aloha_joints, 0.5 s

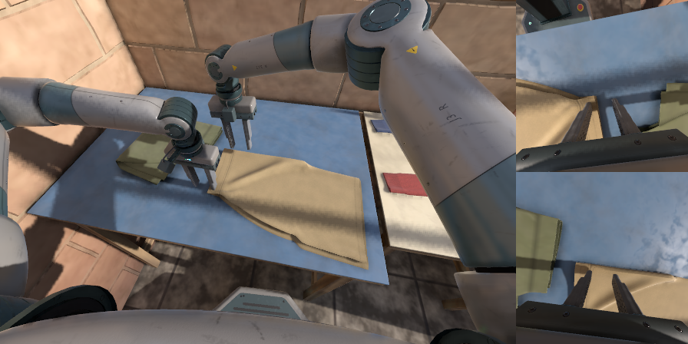R joints 102 -8 -116 68 -67 76 77, 614 115 66, -5 -10 -99, -12 -99 11, 48. L joints 91 47 -104 129 79 -79 76, 473 211 24, 3 0 -100, 12 99 0, 48. Torso joints 644. Base. Head 6 53. Camera 130 9 561, 60 6 -80, 10 -100 0
[1.583, 0.825, -1.824, 2.252, 1.382, -1.371, 1.327, 0.38, 1.775, -0.144, -2.022, 1.190, -1.173, 1.331, 1.336, 0.38, 0.644, 0.000, 0.000, 0.000, 0.099, 0.918]

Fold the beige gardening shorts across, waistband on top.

[1.573, 0.831, -1.828, 2.270, 1.367, -1.370, 1.340, 0.38, 1.736, -0.244, -2.017, 1.062, -1.170, 1.350, 1.324, 0.38, 0.644, 0.000, 0.000, 0.000, 0.098, 0.918]
